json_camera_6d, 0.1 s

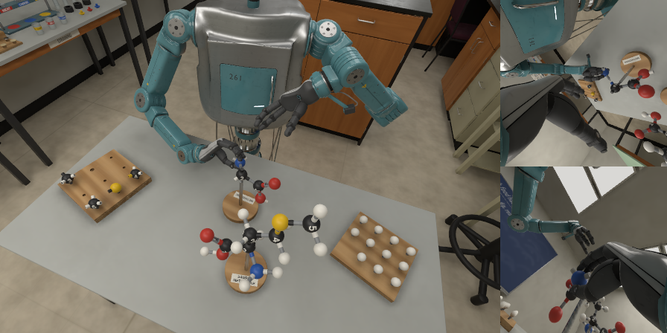R -37 -16 821, 79 55 -27, 21 -66 -72, 28, tips 15 25 124, 24 68 126, 7 68 125. L 59 -98 656, -62 77 -14, 54 28 -79, 96, tips 15 11 123, 24 -105 124, 6 -105 126. Base. Camera 779, 5 -64 -77
{"right": {"position": [-0.037, -0.016, 0.821], "rotation": [0.574, -0.514, 0.637, 0.213, -0.658, -0.722], "gripper": 0.028, "thumb": [0.015, 0.025, 0.124], "index": [0.024, 0.068, 0.126], "middle": [0.007, 0.068, 0.125]}, "left": {"position": [0.059, -0.098, 0.656], "rotation": [0.571, 0.566, 0.595, 0.542, 0.284, -0.791], "gripper": 0.096, "thumb": [0.015, 0.011, 0.123], "index": [0.024, -0.105, 0.124], "middle": [0.006, -0.105, 0.126]}, "base": [0.000, 0.000, 0.000]}

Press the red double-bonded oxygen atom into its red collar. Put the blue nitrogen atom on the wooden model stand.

{"right": {"position": [-0.037, -0.015, 0.819], "rotation": [0.570, -0.528, 0.630, 0.197, -0.657, -0.728], "gripper": 0.014, "thumb": [0.015, 0.032, 0.123], "index": [0.023, 0.066, 0.125], "middle": [0.006, 0.064, 0.124]}, "left": {"position": [0.059, -0.098, 0.656], "rotation": [0.571, 0.566, 0.595, 0.542, 0.284, -0.791], "gripper": 0.096, "thumb": [0.015, 0.011, 0.123], "index": [0.024, -0.106, 0.125], "middle": [0.006, -0.105, 0.126]}, "base": [0.000, 0.000, 0.000]}
